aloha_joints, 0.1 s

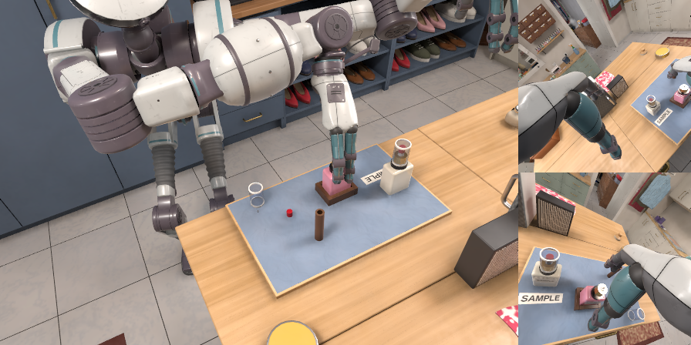R joints 139 -20 -81 88 -112 110 -70, 519 418 1017, 0 0 -100, 99 -14 0, 119, tips 21 -14 152, 33 130 154, 9 130 154. L joints -32 84 121 96 93 -106 1, 456 699 1233, 0 0 -100, -100 0 0, 119, tips 21 14 152, 30 -130 154, 6 -130 154. Torso joints 287. Camera 1145 214 1606, -71 3 -70, 13 99 -8
[-0.560, 1.467, 2.107, 1.674, 1.627, -1.843, 0.014, 1.00, 0.021, 0.014, 0.152, 0.030, -0.130, 0.154, 0.006, -0.130, 0.154, 2.428, -0.355, -1.419, 1.543, -1.953, 1.921, -1.215, 1.00, 0.021, -0.014, 0.152, 0.033, 0.130, 0.154, 0.009, 0.130, 0.154, 0.287]

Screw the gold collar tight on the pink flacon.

[-0.557, 1.472, 2.113, 1.669, 1.625, -1.850, 0.014, 1.00, 0.021, 0.014, 0.152, 0.030, -0.130, 0.154, 0.006, -0.130, 0.154, 2.368, -0.367, -1.370, 1.541, -2.028, 1.985, -1.247, 1.00, 0.021, -0.012, 0.153, 0.033, 0.130, 0.154, 0.009, 0.130, 0.154, 0.283]
